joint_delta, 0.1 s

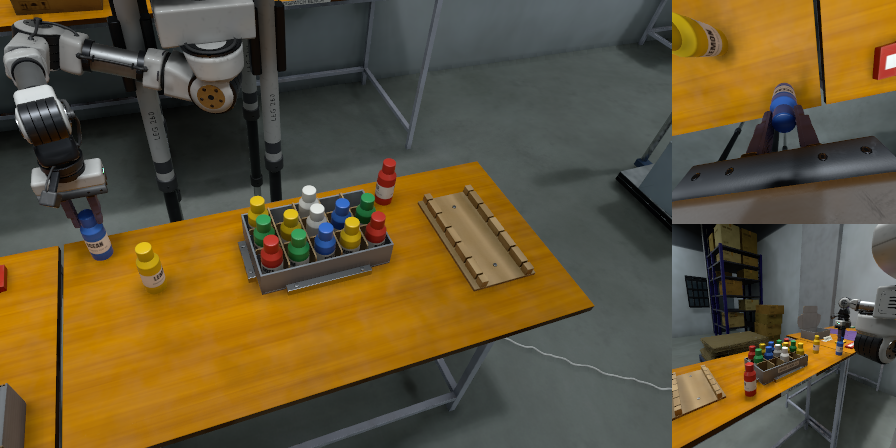R joints 112 102 -75 120 -72 96 11, 498 -304 107, 0 0 -100, -1 -100 0, 27. Torso joints 595. Base. Camera 1255 -124 824, -62 28 -73, 34 94 6

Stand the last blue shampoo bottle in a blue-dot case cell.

R500505508497508505501494 B500500500
